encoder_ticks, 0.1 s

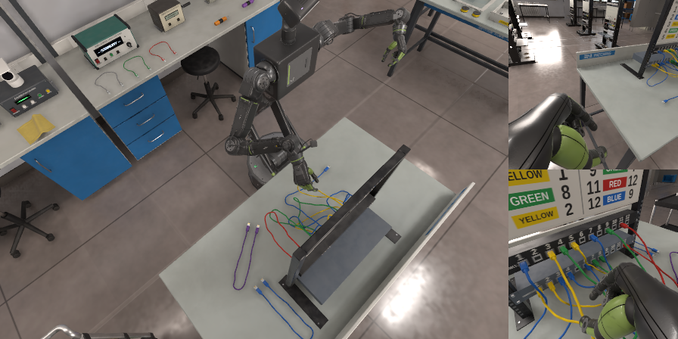R joints 17 46 -8 120 22 -80 92, 525 -326 191, 51 38 -78, 60 -80 0, 15, tips 15 26 125, 15 68 125, 7 44 74, -10 40 66, -22 39 59. L joints -27 65 54 103 114 -86 5, 332 421 284, -11 -63 -77, -99 17 1, 14, tips 15 -26 124, 15 -67 126, 7 -44 74, -10 -40 66, -21 -39 60. Torso joints 448. Base. Camera 797 -855 1322, -40 30 -87, 68 74 -6
2236,2566,1952,3418,2294,1143,3092,15,15,26,125,15,68,125,7,44,74,-10,40,66,-22,39,59,1745,2786,2667,3218,3343,1067,2108,14,15,-26,124,15,-67,126,7,-44,74,-10,-40,66,-21,-39,60,448,0,0,2048

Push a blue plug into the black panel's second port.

2201,2592,1965,3435,2375,1205,3027,15,15,26,125,15,68,126,7,44,74,-10,40,66,-21,39,59,1745,2786,2667,3218,3343,1067,2108,14,15,-26,124,15,-67,126,7,-44,75,-10,-40,65,-21,-39,60,448,0,0,2048
